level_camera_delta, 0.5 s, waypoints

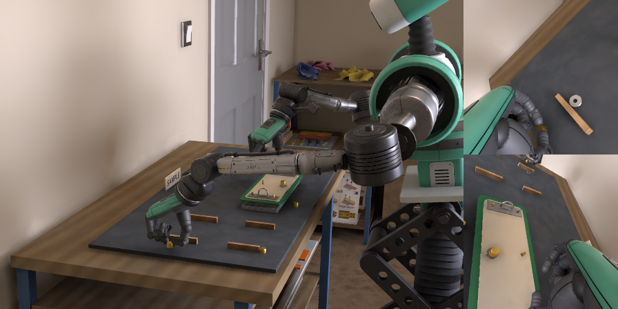R 102 531 1850, 1 100 0, -79 0 -61, 17, tips 17 25 106, 17 69 108, 6 44 74, -10 42 64, -22 40 57. L -127 580 1403, -1 100 0, 89 1 -46, 3, tips 18 -33 107, 18 -57 108, 6 -44 72, -9 -40 64, -21 -39 58. Base. Camera 600, 0 26 97, 100 -1 0

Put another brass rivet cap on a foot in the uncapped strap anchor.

R445499607501541500501t500499501i500500500m500500500r500499501l501499502 L545460570500532500497t500499499i501504498m500500495r499500496l500499496 B500500500
